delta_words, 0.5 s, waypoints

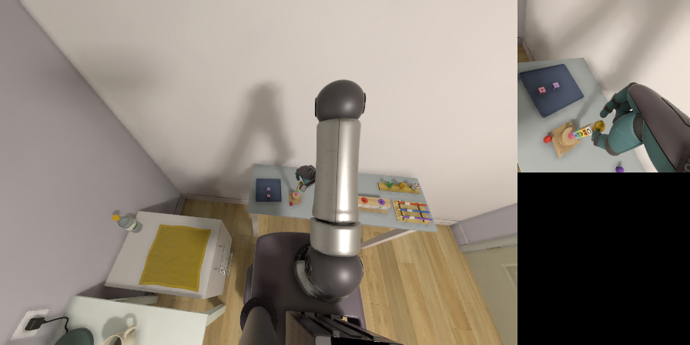R 208 807 437, 1 100 0, -46 0 89, 14, tips 15 26 124, 15 67 126, 6 44 68, -10 40 61, -22 40 55. Base. Head 5 59. Camera 997, 0 85 52, 100 0 0

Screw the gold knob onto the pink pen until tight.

R right 1 near 3 tipnear 1 ccw 71 open 1t500501500i500500500m500500505r500500503l501500504 B500500500
